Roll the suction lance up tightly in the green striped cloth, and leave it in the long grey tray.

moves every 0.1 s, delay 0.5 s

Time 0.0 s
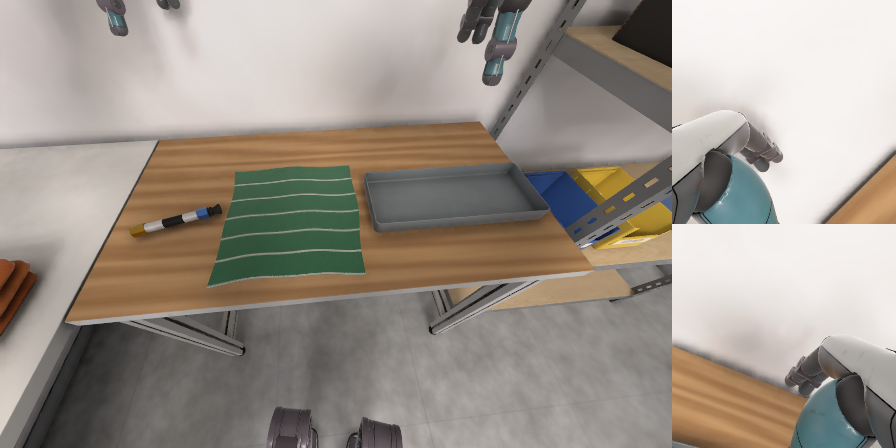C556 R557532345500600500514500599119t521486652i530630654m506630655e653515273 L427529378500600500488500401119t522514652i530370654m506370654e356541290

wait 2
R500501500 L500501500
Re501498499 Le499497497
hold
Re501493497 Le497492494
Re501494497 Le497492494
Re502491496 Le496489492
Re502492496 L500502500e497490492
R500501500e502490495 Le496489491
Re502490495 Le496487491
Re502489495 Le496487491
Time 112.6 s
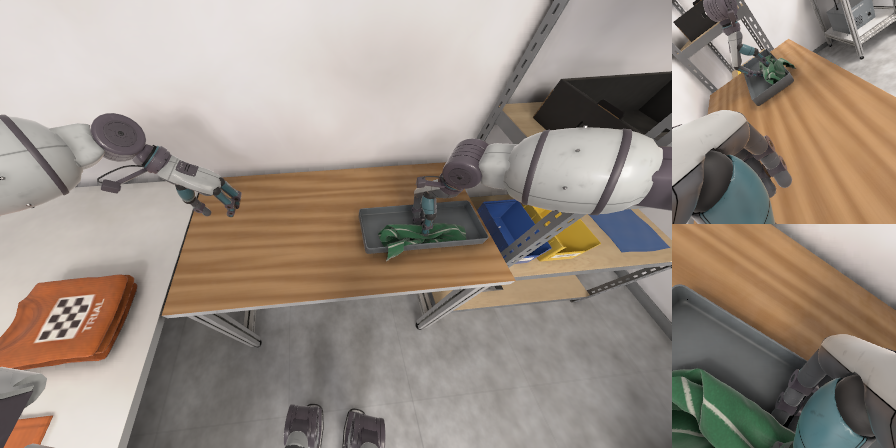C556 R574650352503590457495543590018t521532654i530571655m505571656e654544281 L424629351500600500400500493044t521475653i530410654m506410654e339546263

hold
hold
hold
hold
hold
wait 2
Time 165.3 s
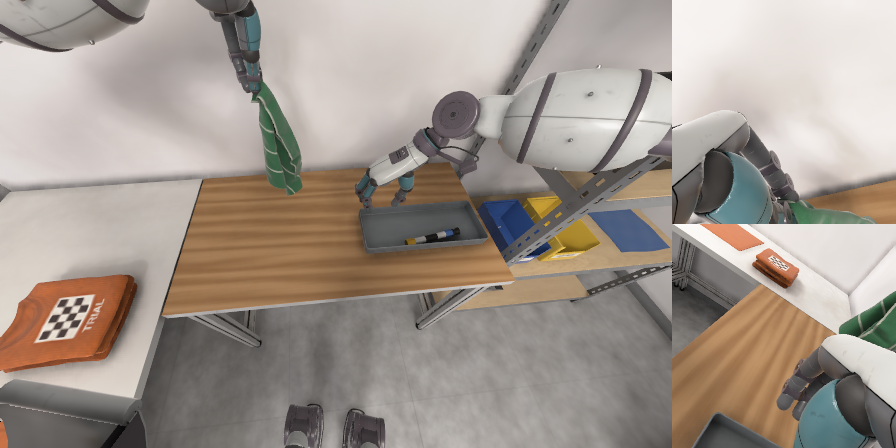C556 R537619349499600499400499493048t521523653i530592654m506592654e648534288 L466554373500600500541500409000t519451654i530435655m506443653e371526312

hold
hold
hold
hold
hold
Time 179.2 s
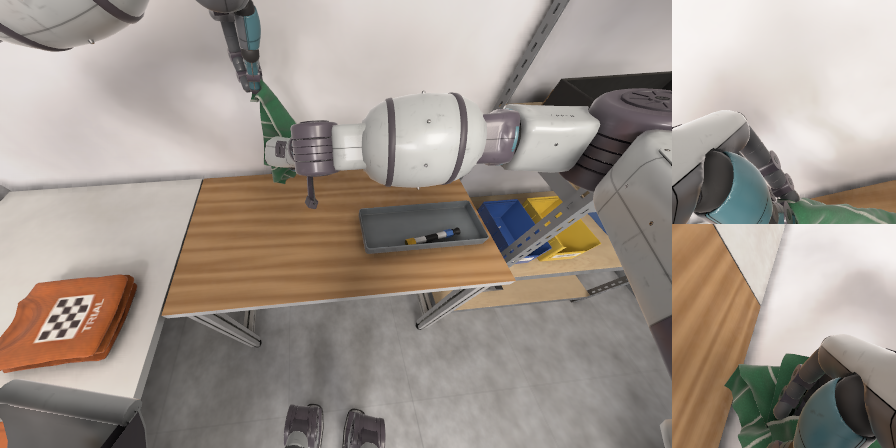C556 R482607376522570568405500531021t522537653i530579654m506578654e608551318 L466554373500600500541500409000t519451654i530435655m506443653e371526312

Rt500504500i500495500m500495500
Rt500504500i500495500m500495500
Rt500504500i500495500m500495500
Rt500504500i500495500m500495500
Rt500504500i500495500
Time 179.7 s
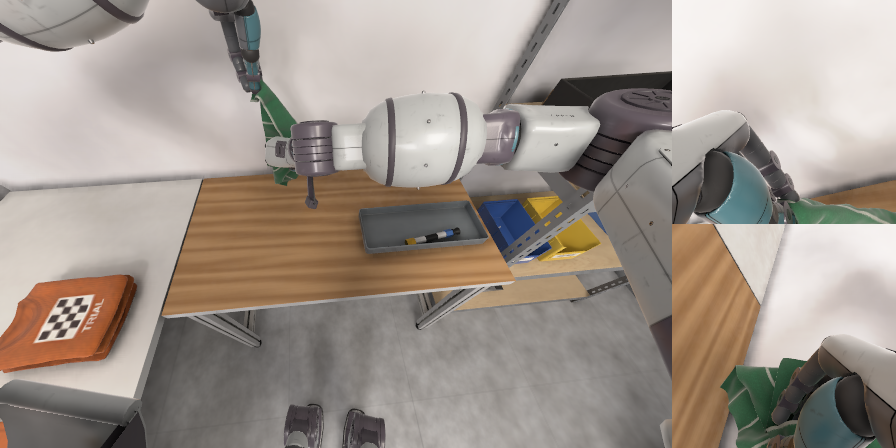C556 R482607376522570568405500531010t522541653i530573654m506570655e608551318 L466554373500600500541500409000t519451654i530435655m506443653e371526312

Rt500505500i500494499
Rt500506500
Rt500503499i500496499
Rt501510497i499491497m500497498
Rt502516494i499487495m501495497
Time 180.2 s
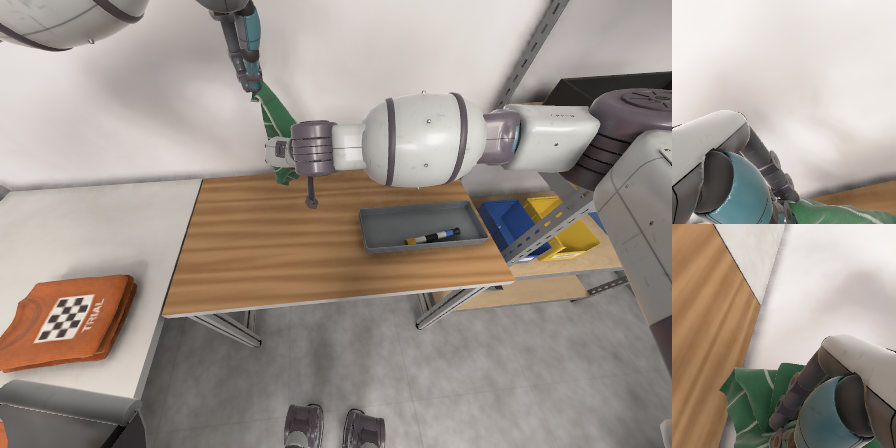C556 R482607376522570568405500531000t521547653i530566655m506562655e608551318 L466554373500600500541500409000t519451654i530435655m506443653e371526312

Rt502520494i499486495m501494497
hold
hold
hold
hold
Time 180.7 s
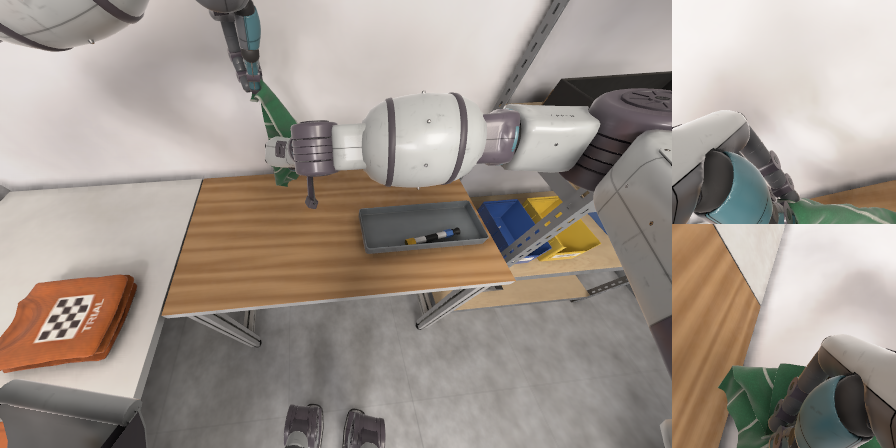C556 R482607376522570568405500531000t521547654i530564655m506561655e608551318 L466554373500600500541500409000t519451654i530435655m506443653e371526312

hold
hold
hold
hold
hold
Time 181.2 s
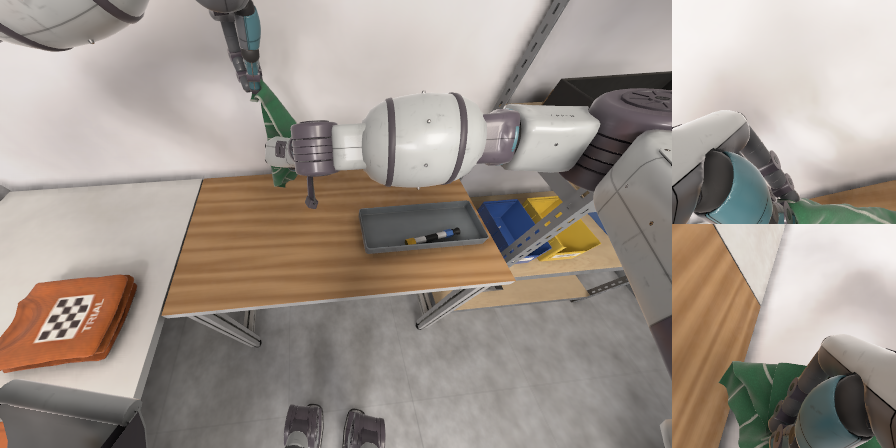C556 R482607376522570568405500531000t521548654i530563655m506561655e608551318 L466554373500600500541500409000t519451654i530435655m506443653e371526312

hold
hold
hold
hold
hold
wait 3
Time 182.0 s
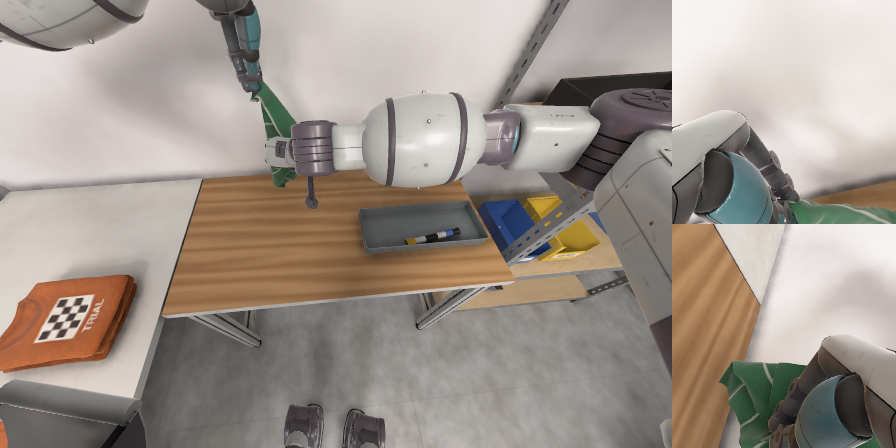C556 R482607376522570568405500531000t521548654i530563655m506561655e608551318 L466554373500600500541500409000t519451654i530435655m506443653e371526312

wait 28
R503498500499500500500 L498503500500506500500
R506495501497498500500 L497506501500513500500
R510491501494497501500 L495508501500518499500
R513490502492496502500 L494508501500519499500
R515489503492496502500 L494509500500520499500
R515490503492495502500t502518493 L495509500500520499500e481506479
R515489503492495502500 L495509501500520499500
R515489502491495502500 L495509501500520499500
R515488502491496502500 L495510501500520499500
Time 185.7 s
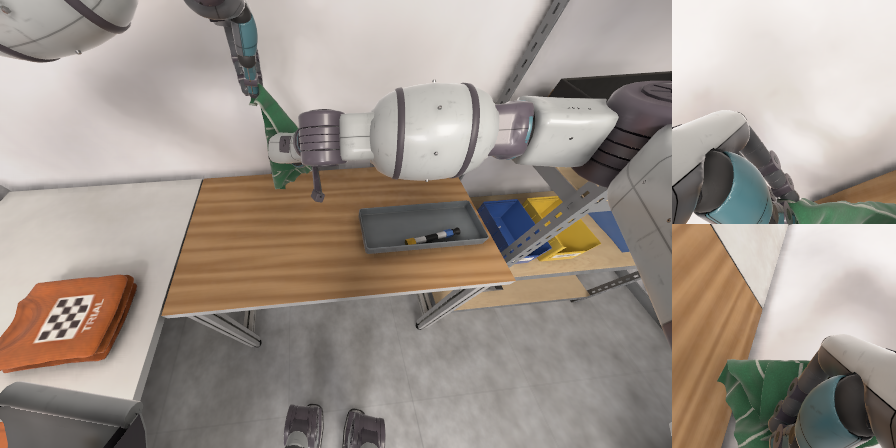C556 R485605376520574565404501529000t521548654i530563655m506561655e610548317 L465557373500600500524500403000t519451654i530435655m506443653e368528308

R514488503491496502500 L494509501500520499500
R514488504491496501500 L494509501501520499500
R513488503491495501500 L494509501501520499500
R513487503491496501500 L494509501500520499500
R512487503490496501500 L495509502500520499500e492503488
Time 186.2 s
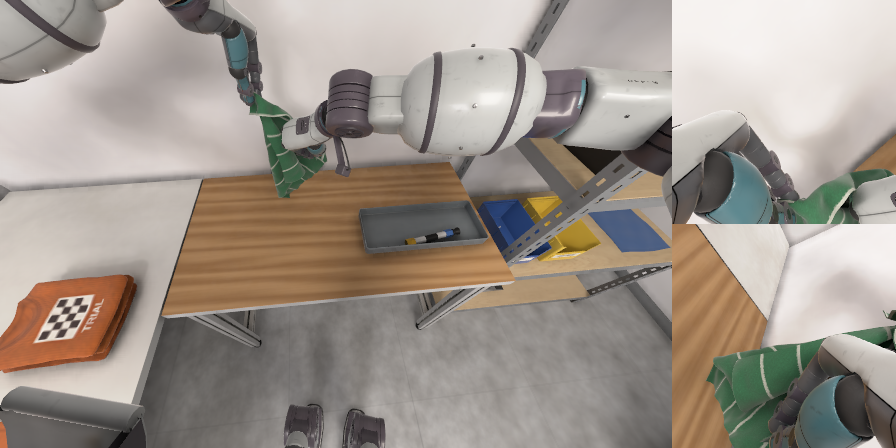C556 R492600377512583555402501520000t521548654i530562655m506561655e619539313 L463561374499600499489499401000t519451654i530435655m506442653e359532299

R511486503490496501500 L495509501500520499500e493503489
R510486503490496501500 L494509501500520499500e495502491
R510486503491496501500 L494509501500520499500
R509486503491496500500 L495510501499520500500
R509486503490496500500 L495510502499520500500
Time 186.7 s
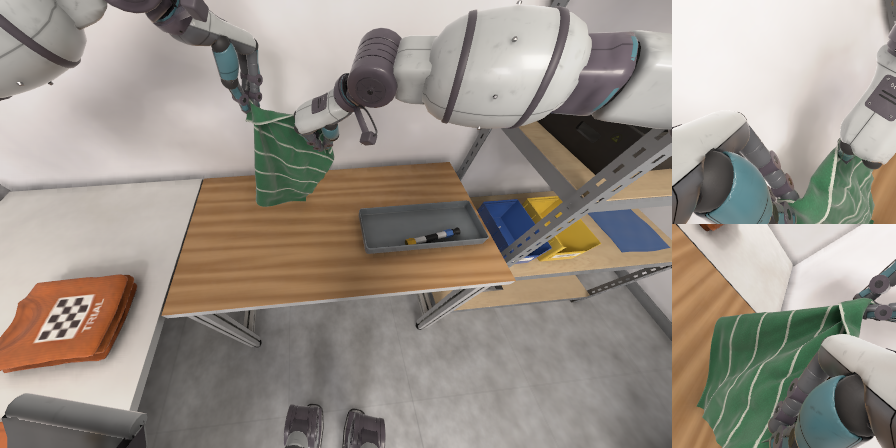C556 R498594377507590543401501513000t521548654i530562655m506561655e624531309 L460566374500600500455500411000t519451654i530435655m506442653e353536292

R508485504490496500500 L495509502500520500500
R508485504491496500500e496498503 L494510501500520499500
R508485503491497500500e494497504 L494509501500520500500
R508484503491497500500e494497504 L494509501499520500500
R508484503491496500500 L495508501500520500500
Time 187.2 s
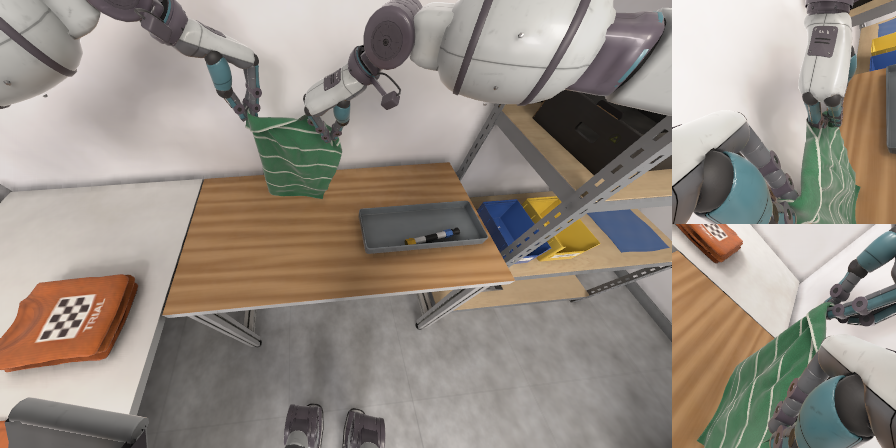C556 R503588378503596528400501505000t521548654i530562655m506561655e626529308 L457571375500600500427500432000t519451654i530435655m506442653e351538288

R508487503491496500500 L496510501499520500500
R508487503491497500500 L495510502499519500500e506503509
R507489503493498500500 L495509502499518500500
R506492503495499500500 L494508501500516500500
R504495502497500500500 L496505499500510501500
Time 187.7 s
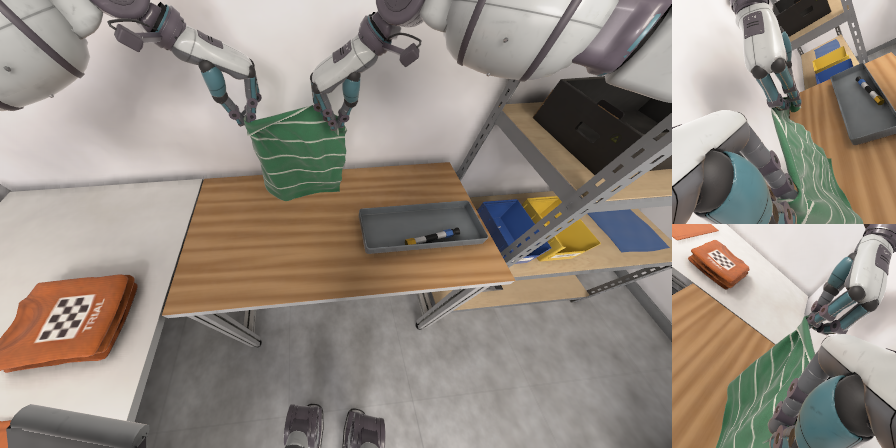C556 R507579379501599513400501498000t521548654i530562655m506561655e624528309 L455575375500600500408500461000t519451654i530435655m506442653e352541289

hold
hold
hold
hold
hold
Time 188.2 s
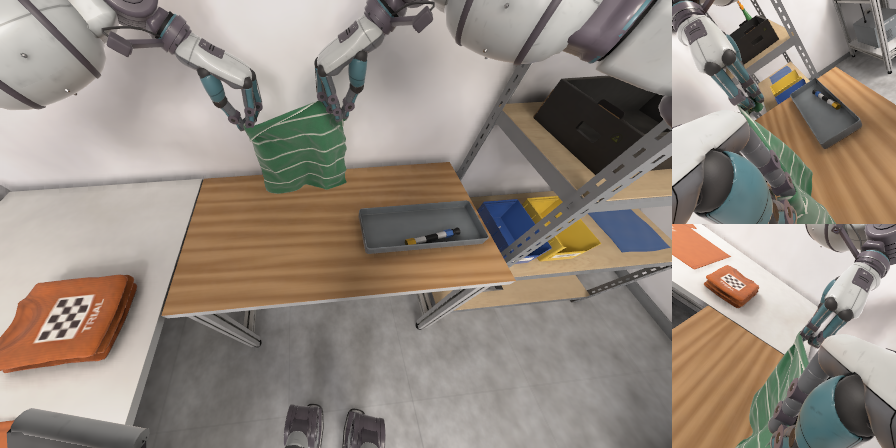C556 R509574379500600501400500492000t520549653i530562655m506563656e620528312 L453579376502600500400502491000t520449653i530432656m505442654e355543293

hold
hold
hold
hold
hold
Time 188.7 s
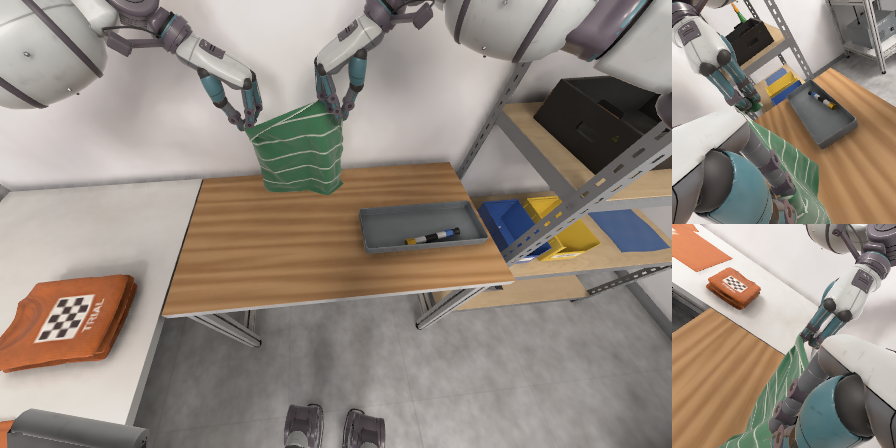C556 R509574379501600500400501492000t520549653i530562655m506563656e619528312 L453579376501600500400501492000t520449653i530431656m505442654e355543294

hold
hold
hold
hold
hold
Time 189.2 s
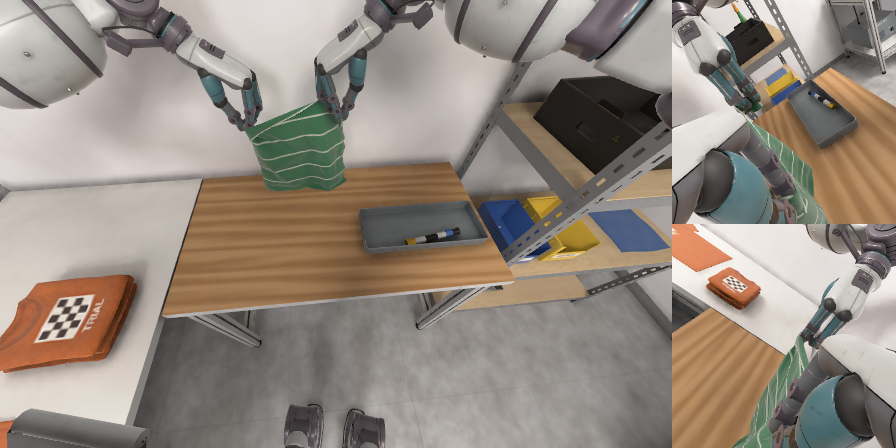C556 R509574379501600500400501492000t520549653i530562655m506563656e619528312 L453579376501600500400501492000t520449653i530431656m505442654e355543294

hold
hold
hold
hold
hold
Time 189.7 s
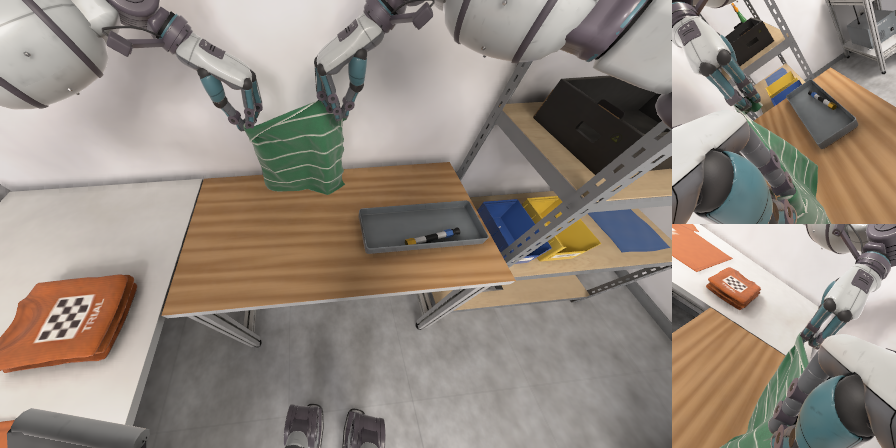C556 R509574379501600500400501492000t520549653i530562655m506563656e619528312 L453579376501600500400501492000t520449653i530431656m505442654e355543294

hold
hold
hold
hold
hold
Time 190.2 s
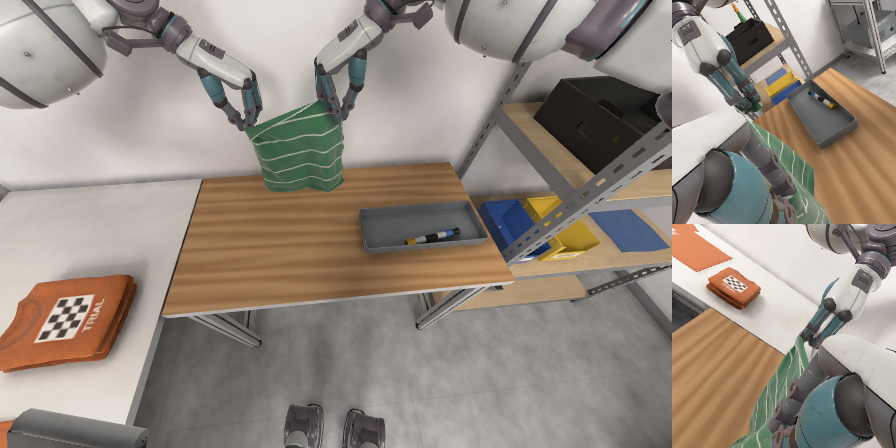C556 R509574379501600500400501492000t520549653i530562655m506563656e619528312 L453579376501600500400501492000t520449653i530431656m505442654e355543294

hold
hold
hold
hold
hold
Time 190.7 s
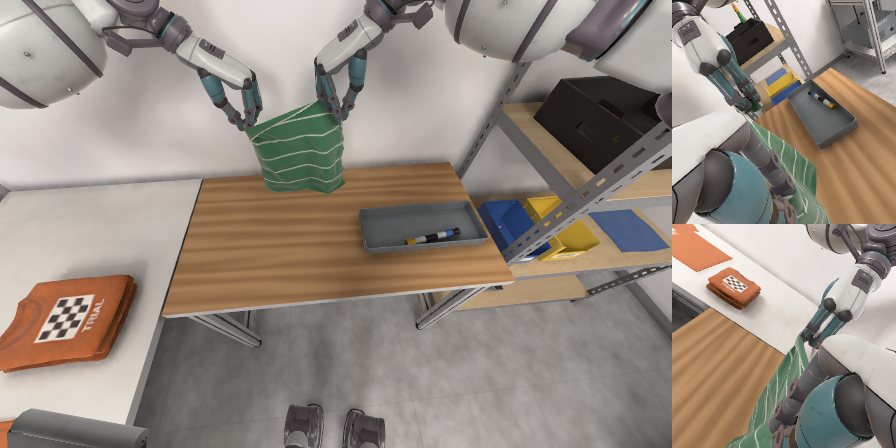C556 R509574379501600500400501492000t520549653i530562655m506563656e619528312 L453579376501600500400501492000t520449653i530431656m505442654e355543294

hold
hold
hold
hold
hold
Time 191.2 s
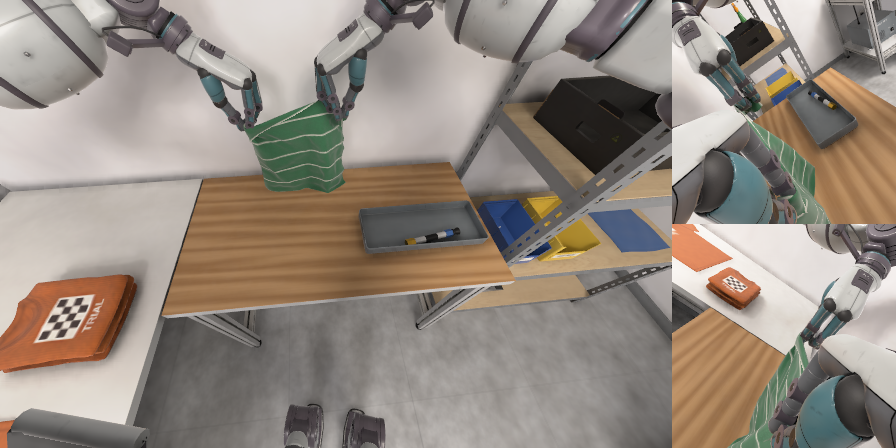C556 R509574379501600500400501492000t520549653i530562655m506563656e619528312 L453579376501600500400501492000t520449653i530431656m505442654e355543294

hold
hold
hold
hold
hold
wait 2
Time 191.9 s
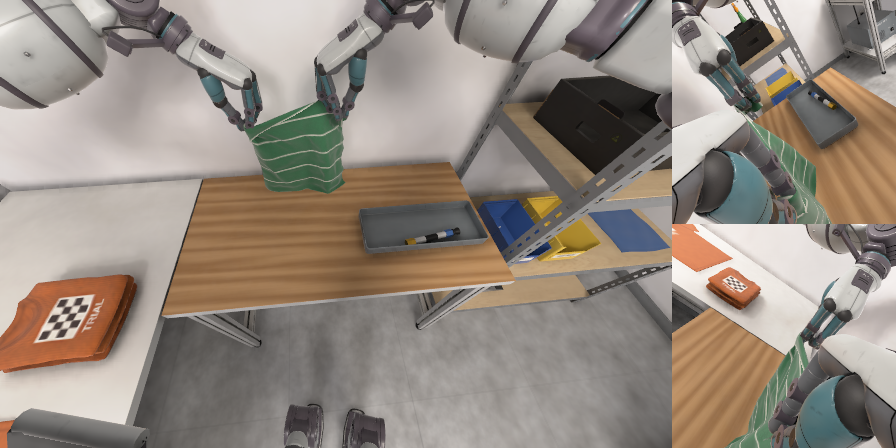C556 R509574379501600500400501492000t520549653i530562655m506563656e619528312 L453579376501600500400501492000t520449653i530431656m505442654e355543294

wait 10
R502506507500499500500 L497507504500495501500
R502512512500496501500 L498512508500490501500
R500518516500493501500 L498517511499485501500
R500520515501491501500e487512508 L499518511499483501500
R500524507501490500500e489512506 L499519508500483501500
R501526497501490500500e495514503 L500520502500483501500
R501526488500490500500e500516500 L500521494499483501500
R502527483500491500500e504516498 L501523488498483501500
R502526480499492500500e506515496 L501523485497484500500
R502528477498493500500e507515495 L501524482497486500500
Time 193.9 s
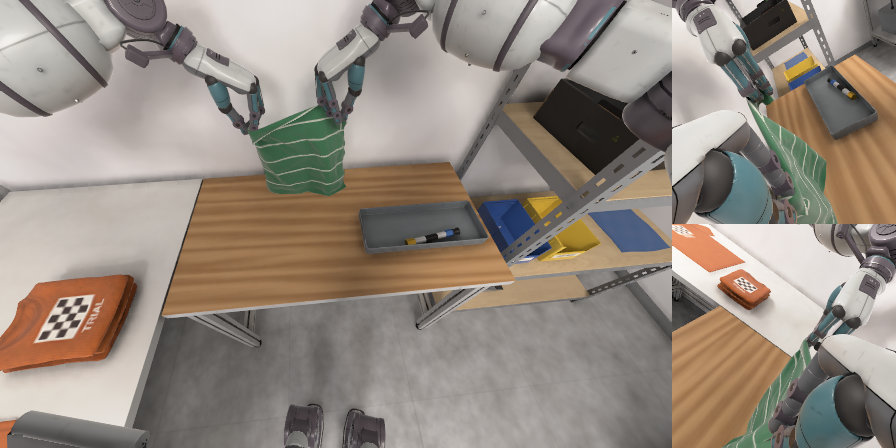C556 R509579383500600500402500481000t520549653i530562655m506563656e614533315 L453585380500600499403500474000t520449653i530432656m505442654e355544293

R501530474497493500500e507516495 L501526479496488501500
R501530473497494500500 L501527477495489501500
R502529473497495500500 L502528475495491501500
R502529473497495500500 L501528475495492501500
R501529473497494500500e506515495 L501528475495492501500
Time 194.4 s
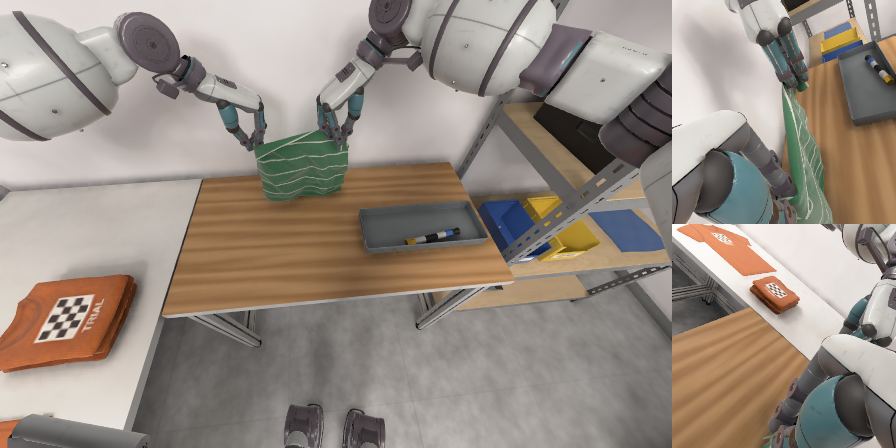C556 R509593378500600500406500465000t520549653i530562655m506563656e614540315 L453596377499600495415497448000t520450653i531432656m505442654e351545288

R501530473497494500500e506514495 L501527475494492500500
R502529473497495500500e506514494 L501527474494492500500
R502528473497496500500e507515493 L501527474494492501500
R502526473497497500500e506515493 L501527475494493501500
R501526473497497500500e506515493 L502526474494495501500
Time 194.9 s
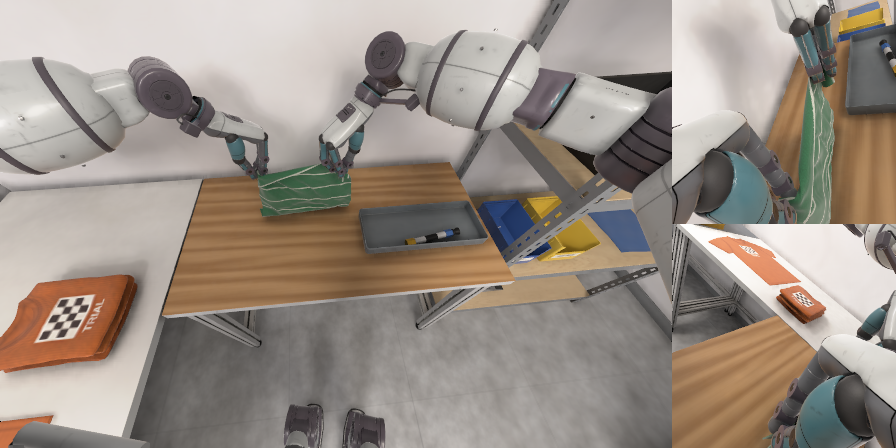C556 R510608365500600496410498456000t520549653i530562655m506562656e618549312 L454610365499599487426491434000t520449653i531432656m506443653e348547282

R501524473497498500500e507513492 L501524475494496500500
R502523473497499500500e508512492 L501522475494497500500
R502522472497500500500e508512492 L501521475494498500500
R502521472497500500500e508512492 L501520474494499500500
R502521473497500500500e507512491 L501520474494500500500
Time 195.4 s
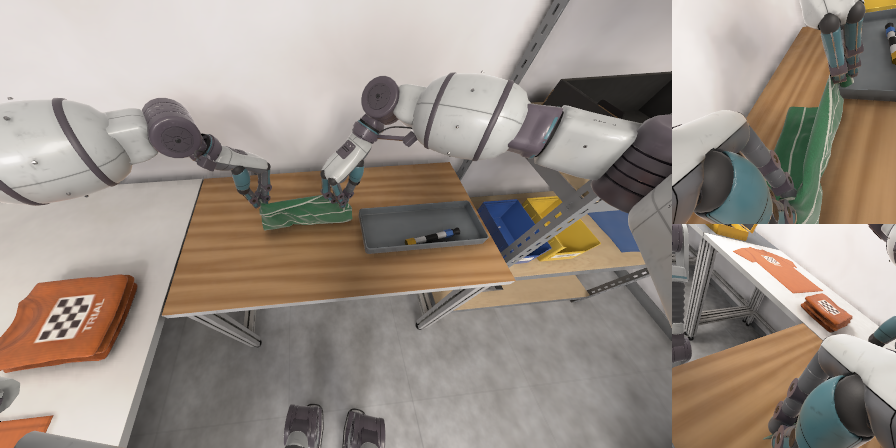C556 R511622351500600491414496449000t520549653i530562655m506562656e622556309 L454623352500597477436483425000t520449653i531432656m506443653e346550278

R502521472497500500500e507513491 L501520474494500499500
R501521472497500500500e507512491 L502520474494500499500
R501521472497500500500e506513492 L501520474494500499500
R501519476497500500500e506511492 L502517477495500500500
R502516479e505509493 L501516478496500500500
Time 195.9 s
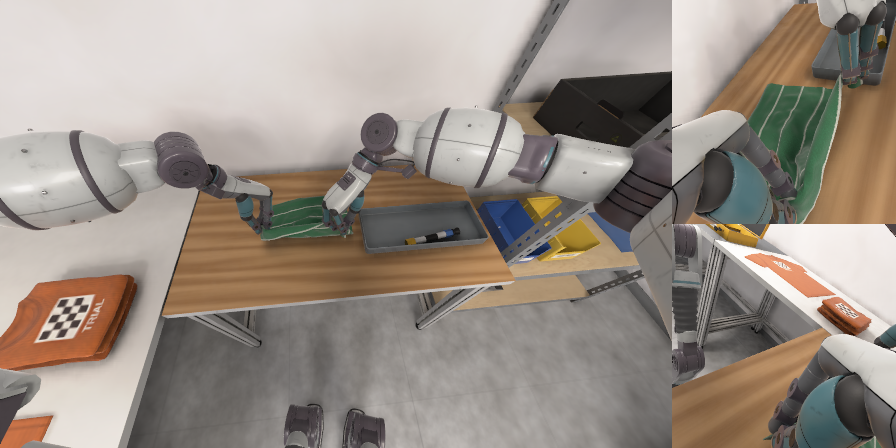C556 R512634337501599486415493447000t520549653i530561655m506562656e625562305 L455635338501594467440475424000t520449653i531432656m506443653e345552275

R501514481e505507493 L501513481
R501512482e505506493 L501511483
R501511484e504505494 L501509485
R501509486e504505495 L501508487
R501506492e503503497 L500505492
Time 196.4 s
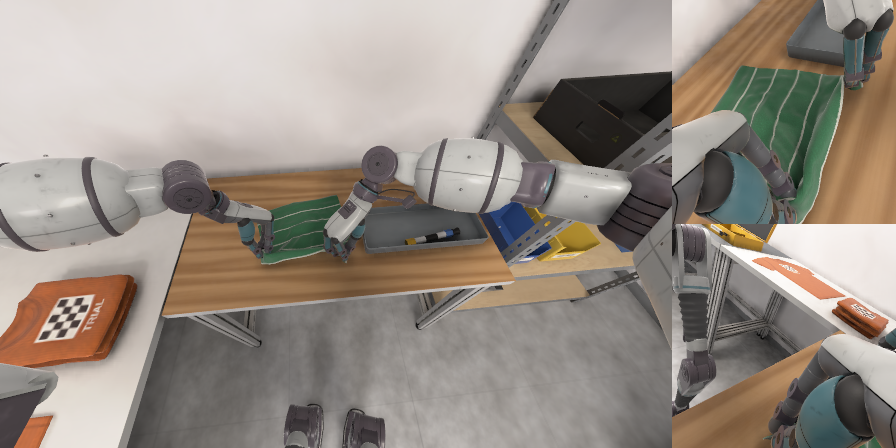C556 R512644323501598481415491448000t520549653i530561655m506562656e629569301 L455644325502591458440468427000t520449653i531432656m506443653e344554273

R501502497 L500502497499500500500
hold
hold
hold
hold
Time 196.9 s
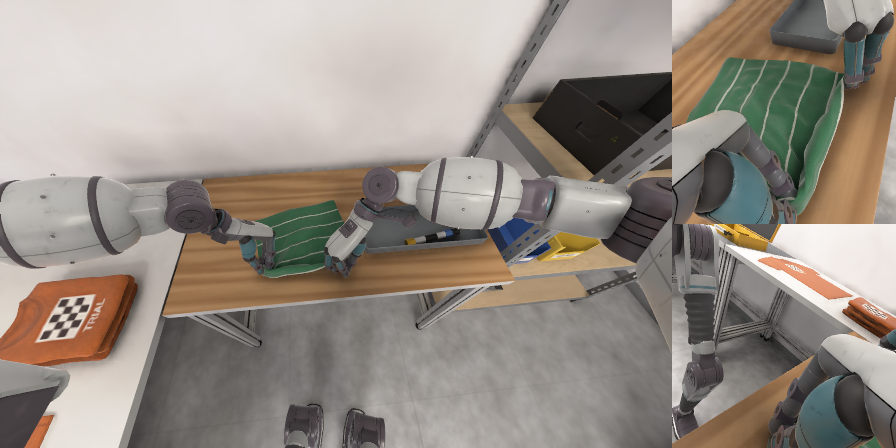C556 R513651314501598481415491448000t520549653i530561655m506562656e631572298 L456650317502590457439467428000t520449653i531432656m506443653e343555270

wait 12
R499500495500501500500 L500501500
R499501490500503500500 L501502500
R499501485499504499500
R499501485499504499500 L501501500
R499501486500504499500 L501501500
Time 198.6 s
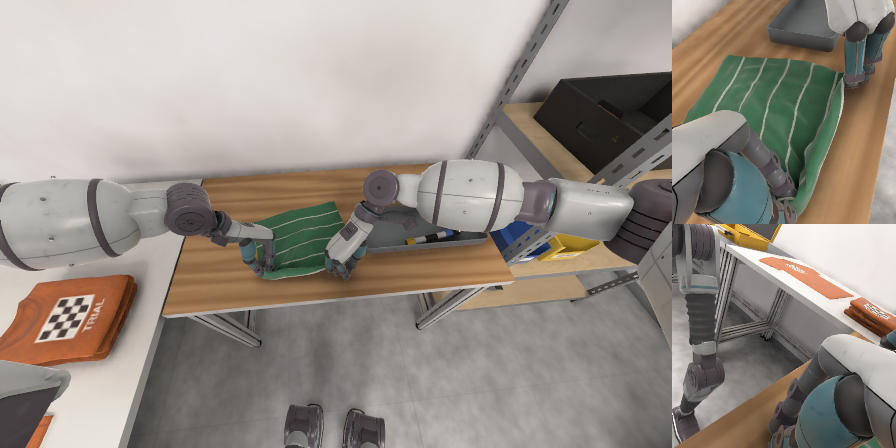C556 R513651313501598481415491448000t520549653i530561655m506562656e631572297 L456650316502590456439466428000t520449653i531432656m506443653e343555270

R499501488500504499500m500493496 Lm501501499
Rt503507497i500499499m500502498 L499500499t502495497i499506497m500493500
Rt502489500i500517501m500514500 L498499498t501514500i499485501m499480502
R500499500t502476500i500528500m500527500 L497499497t501524500i499478499m499470502
Rt502474500i499525500m500522500 L497499497t501527501i500478500m500478501
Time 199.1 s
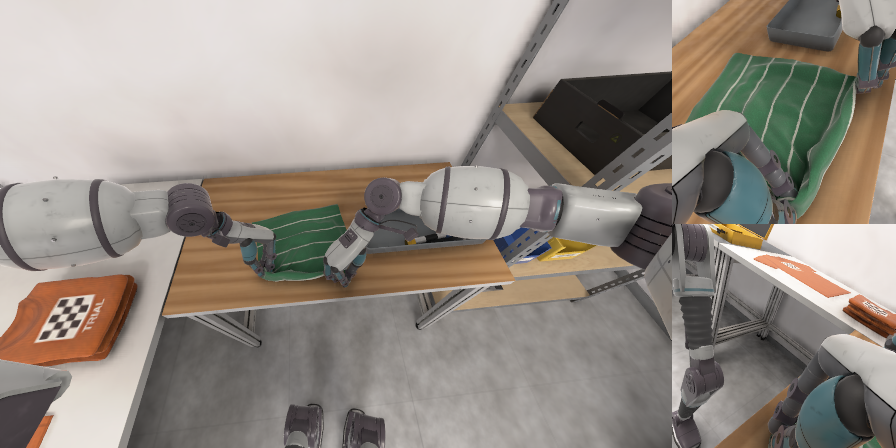C556 R513651308501598480412492453000t520549653i530561655m506562656e633572296 L456651316502590456439466428000t520449653i531432656m506443653e343555271

R500498500t500483500i500518499m500516499 L497499496t500517500i500486498m501484499
Ri500507500m500507500 L498500496t500507500i500494499m501487500
Rt500499500m500504500 L498500497m500488501
R500499500e500496502 L498500497m500490502
L497500497m500491502
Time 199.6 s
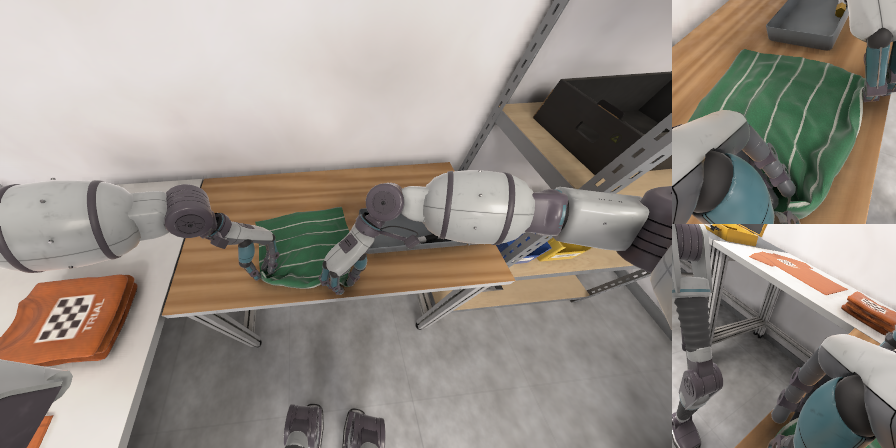C556 R513651305502598480411492455026t522534653i530581655m506581655e635572294 L456651315502590456439466428025t521465653i530417656m505421654e343555270

L497500497
R500499500 L497500497m500494502
R500498500 L497499497
R500494500 L497494497m499497502
R500490500 L496486498500501500500m499499501
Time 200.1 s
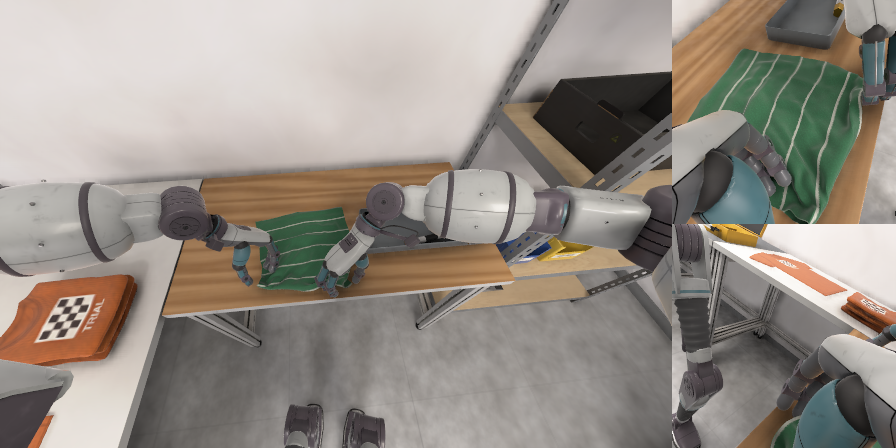C556 R512651305502598480411492455048t522524653i530593655m506592655e635572294 L454650314502590456439467428048t521477653i530408654m506408653e342554268

R500482501 L494475500502504499500m499502500
R501476501500501500500 L492469500504509498500m500505499
R507471505502504500500e512481495 L491473501508515497500m500505499
R514470509504507500500e520477489 L491481502510520496500
R522474515506512499500e527476480 L491487503512523495500
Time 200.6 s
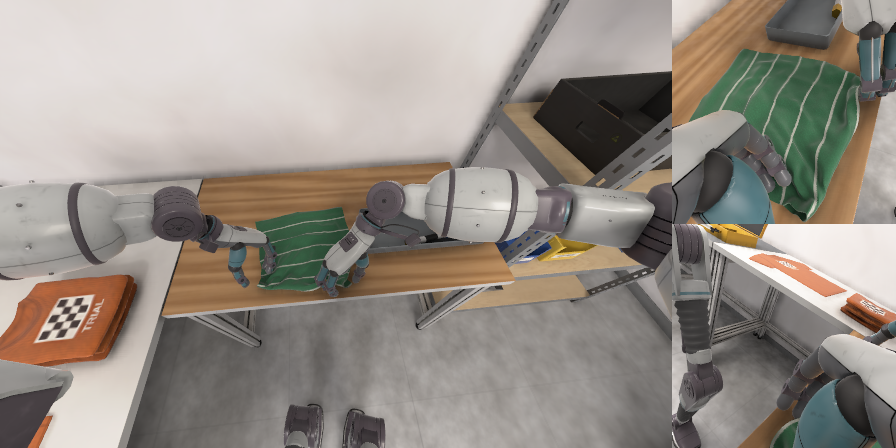C556 R512649305502598480411492455048t522524653i530593655m506592654e635571294 L453648312502590456439467428051t521477653i530408654m506402655e341552265

R527480517507515499500e530480474 L491490502512523495500
R530482519508516499500e530480471 L491491502512523495500
R529484518507515499500e527483471 L491492502511523496500
R525485517507513499500e522485474 L490491503512523496500
R520488514506511500500e517488478 L490492503512523496500
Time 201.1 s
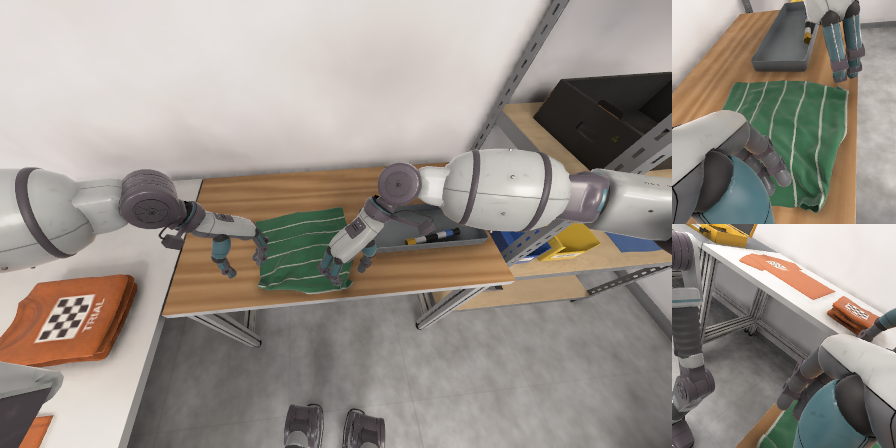C556 R516636308500599484408494461048t522524653i530593655m506592654e640563293 L449636313498595468422478441049t521477653i530408654m505407654e338546258

R514493510504508500500 L491494502510520496500
R510494507503506500500 L493494502508516497500
R505497503 L496497501504509498500
R502499501
hold
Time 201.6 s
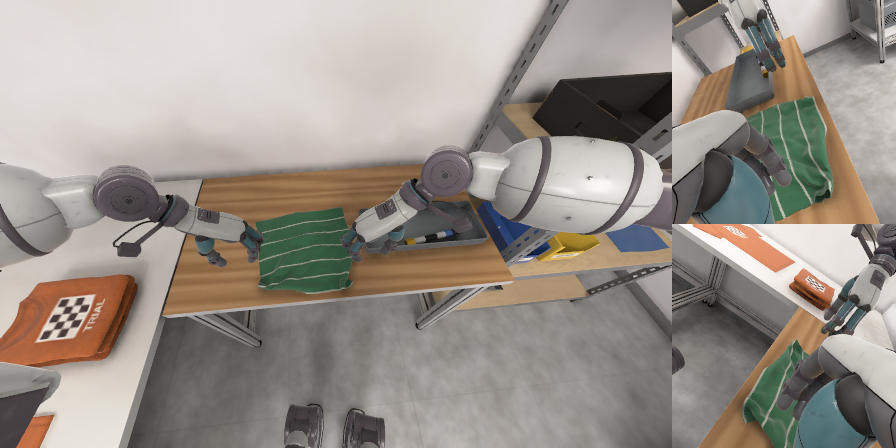C556 R530628318500600496401499485048t522524653i530593655m506592654e654554279 L444632316497600491404495474049t521477653i530408654m505407654e336542251

hold
R496502506 L501501505
R491505512500499500500 L503503511500499500500
R484508522500498500500 L505506519500498500500
R479511531500497499500 L507509527500498500500
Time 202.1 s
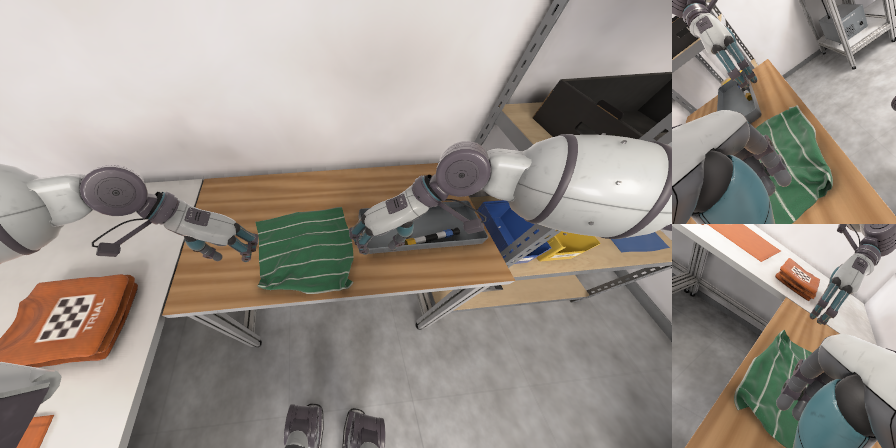C556 R533626320499600500400499492048t522524653i530593655m506592654e658552274 L442630316500600500400500493049t521477653i530408654m505407654e335540248

R475512537500497499500e471507536 L510510534500497500500
R473514539500497500500e468508536 L511512537500496500500e511514533
R472514540500497500500e466510534 L512512538500496500500
R473513540501497500500e465511531 L512510539501496500500
R473513540501497500500e464511529 L512511538500496501500
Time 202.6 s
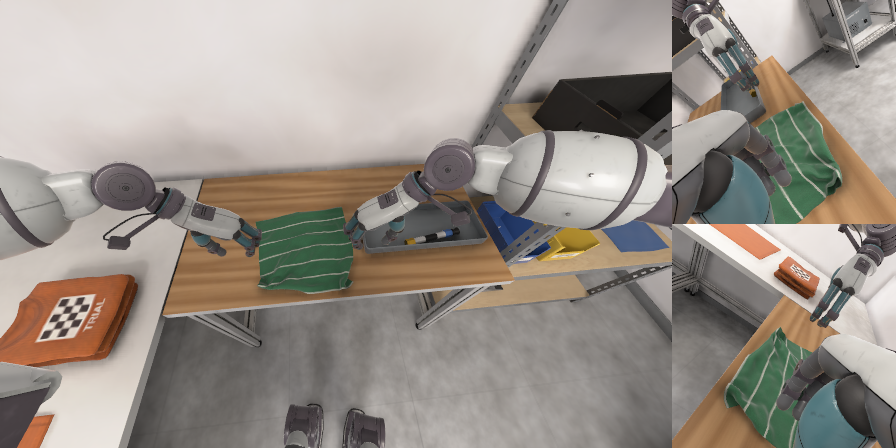C556 R529628326499600500400499490048t522524653i530593655m506592654e654554279 L443631322500600500400500491049t521477653i530408654m505407654e336542252

R473515539501497500500e463512528 L511512538500496501500
R472514540501497500500e461512527 L511512537501497500500
R473515539501497500500e461512524 L510513534501497500500
R477515533501498500500 L507515525501497500500
R482518525501498500500 L505518516
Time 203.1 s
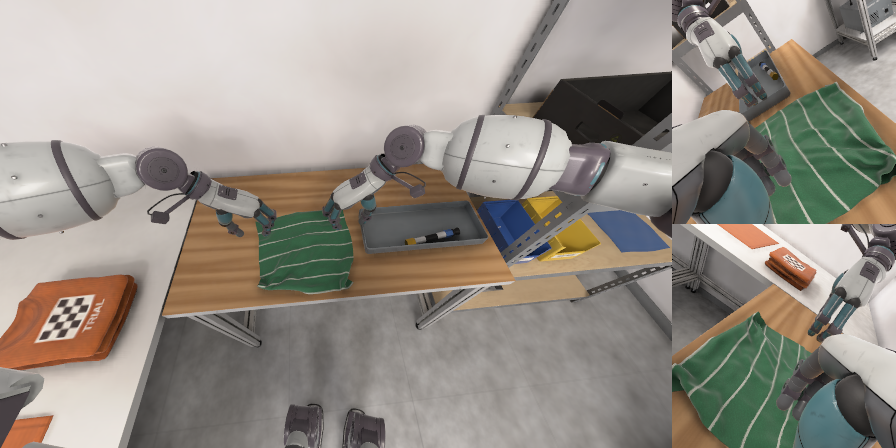C556 R515635346500600499401500485048t522524653i530593655m506592654e637558297 L449637340500600499401500485049t521477653i530408654m505407654e341549268

R490522514 L502520508
R495523507 L502519504
R499522502 L500517500
R500517501e497506500 L500513500
R500510500 L500508500
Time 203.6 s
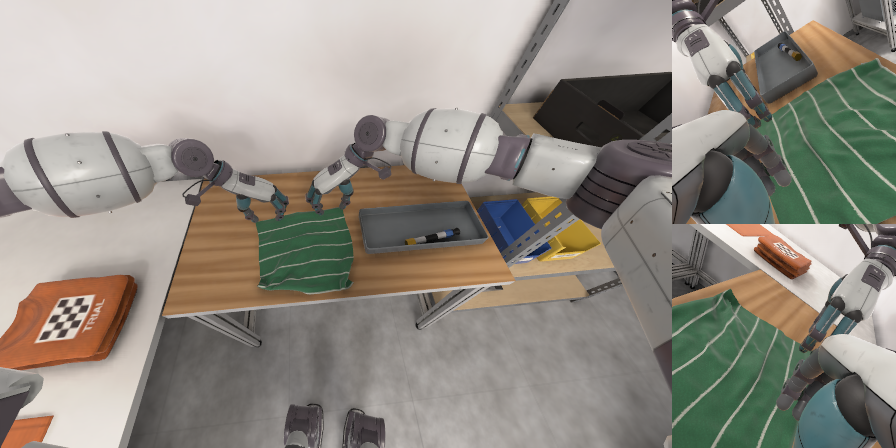C556 R502642364500600499402500480048t522524653i530593655m506592654e618564309 L454644356500600499402499479049t521477653i530408654m505407654e349555282

hold
hold
hold
hold
R500502500 L500502500
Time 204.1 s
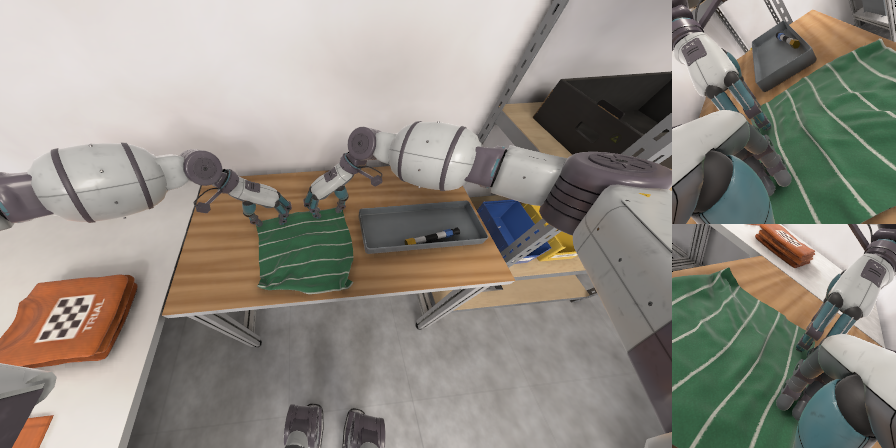C556 R500652368500600499402500479048t522524653i530593655m506592654e611571311 L454652358500600499402500479049t521477653i530408654m505407654e351559284

R500503500 L500504500
L500504500
L500503500
R501502502i500500499 L500503503
R501502505501500500500 L500503506500500500500m501501500
R501502509501501500500m500501500 L500502511501501500500t500499500
R501502512500502500500 L500502515
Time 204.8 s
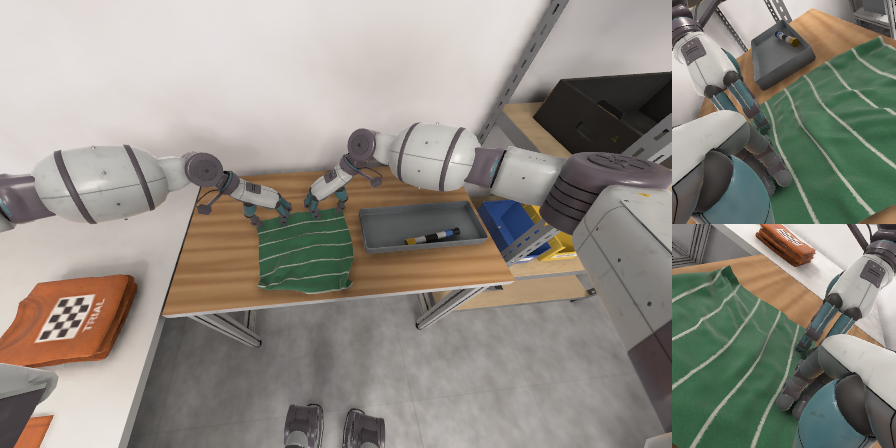C556 R500653368500600500402500479048t522524653i530592655m506592654e611571311 L454653358500600500402500479048t521477653i530408654m505407654e351560285

R502502515500503500500 L500502519500502500500t500499500m500500501
R502502516500503500500t499499501i500500501 L501502521500503500500
R502502517500503500500 L501501523500503500500t499499500
R503502517500503500500 L501502523500503500500
R503502518500503500500 L501502523500503500500m499498500
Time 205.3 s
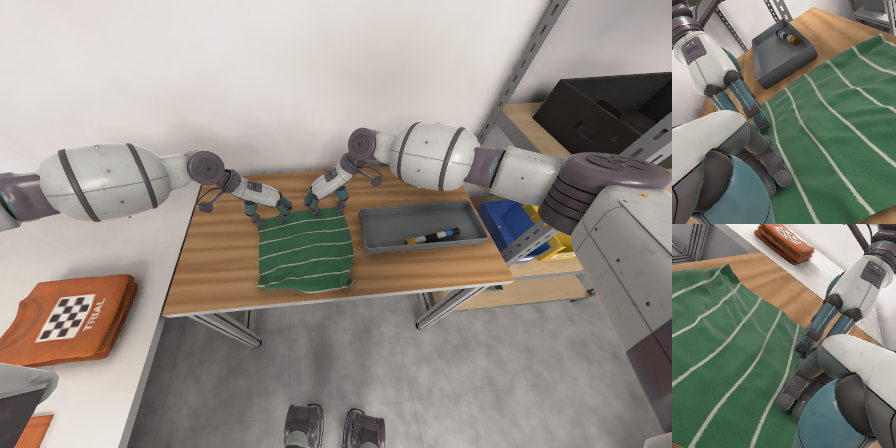C556 R500653370500600500402500480047t522524653i530592654m506592654e611571312 L455653361500600500402500480048t522477653i530408654m506408654e352561286

R503502518500503500500 L501502523500503500500
R502502518500503500500t498498500m500499500 L501502523500503500500
R502502518 L501501523500503500500
R502502517500502500500 L501502522500503500500
R503502516501503500500i500500499 L501501521t499501499
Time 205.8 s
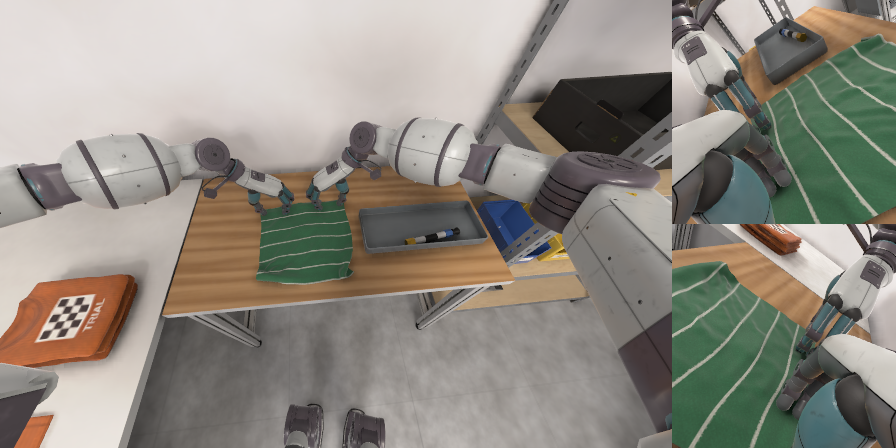C556 R501653378500600500401500485048t522524654i530592655m506593654e608572313 L455653371500600500401500485047t521476653i530408654m506409655e357563292

R503502514501503500500 L501501518501502500500
R502502512 L500501515501502500500t499501500
R501501508500501500500t499499499 L500502510
R501501505500501500500 L500502507t500500501
R501501503
